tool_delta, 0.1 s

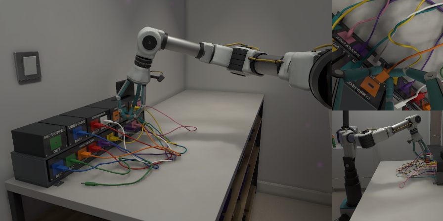R -145 271 966, -30 94 15, -19 9 -98, 12, tips 0 -18 199, 6 6 197, -8 9 198. Base. Camera 393, 0 25 97, 100 1 0

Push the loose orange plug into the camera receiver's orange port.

R495500501499500500488t500512497i495495498m508491496 B500500500
